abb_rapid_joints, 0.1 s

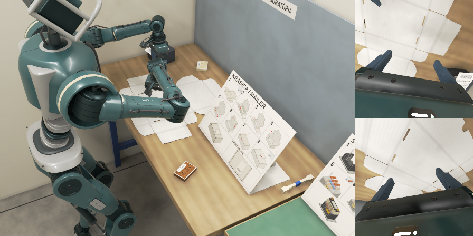R joints 67 7 -87 87 57 -75 38, 457 85 93, 22 20 -95, -68 74 0, 110. L joints 56 35 -47 83 61 -105 31, 526 244 153, -1 -4 -100, 5 100 -4, 110. Torso joints 428. Base. Camera -174 -1137 1136, 38 66 -65, 87 -50 1
T_ROB_R: MoveAbsJ [67.4,7.0,-86.9,86.6,56.9,-75.2,38.1], vmax, fine, tool0;
T_ROB_R: g_MoveTo 110.0;
T_ROB_L: MoveAbsJ [56.0,35.2,-46.8,83.3,61.2,-105.4,30.8], vmax, fine, tool0;
T_ROB_L: g_MoveTo 110.0;
Set_torso [428.1];
Set_base [0.0,0.0,0.0];

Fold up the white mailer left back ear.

T_ROB_L: MoveAbsJ [57.4,34.2,-48.1,72.5,58.8,-99.9,21.1], vmax, fine, tool0;
Set_base [-0.1,0.2,0.0];
